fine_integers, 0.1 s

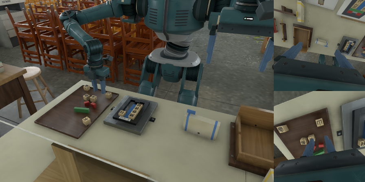R 376 -235 72, 0 0 -100, 4 100 0, 35. L 482 282 346, 0 0 -100, 0 -100 0, 110. Base. Camera 967 240 538, -76 -36 -54, -42 91 -2
37613,-23498,7235,678,31401,-12,3488,48168,28157,34644,31404,5,-12,11000,0,0,0

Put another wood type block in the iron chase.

35439,-28181,7135,952,31394,-12,3488,48162,28161,34651,31412,6,-6,11000,-1,0,0
